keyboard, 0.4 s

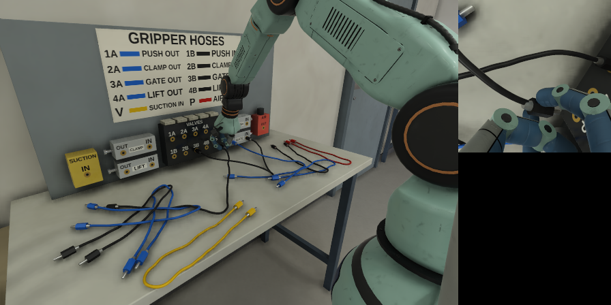R -25 330 867, -16 94 28, -47 -33 82, 20, tips 0 27 99, 12 4 142, -14 3 143. Base. Camera 413, 0 37 93, 100 1 0

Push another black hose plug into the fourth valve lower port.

> a43 f28 w15 i1 q7 j1 x15
